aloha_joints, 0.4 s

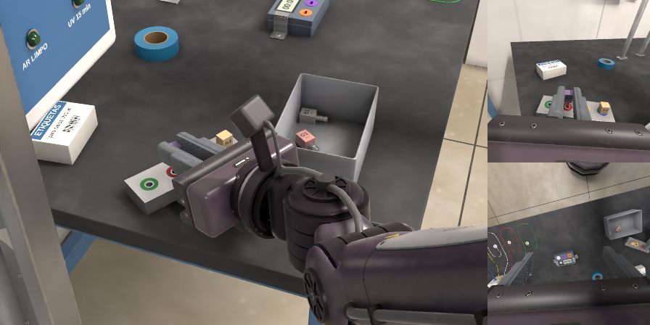R joints 130 23 -135 74 -76 42 131, 583 -234 323, 0 0 -100, 0 100 0, 110. L joints 66 26 -124 63 35 -23 -86, 716 111 55, 92 -33 -23, -34 -94 0, 13. Torso joints 779. Camera 391 552 517, 37 -65 -66, -87 -48 -1
[1.160, 0.462, -2.170, 1.097, 0.616, -0.394, -1.494, 0.12, 2.267, 0.408, -2.352, 1.286, -1.325, 0.726, 2.286, 1.00, 0.779]

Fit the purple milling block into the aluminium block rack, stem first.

[1.134, 0.440, -2.168, 1.050, 0.625, -0.381, -1.486, 0.00, 2.266, 0.408, -2.352, 1.286, -1.325, 0.726, 2.286, 1.00, 0.778]
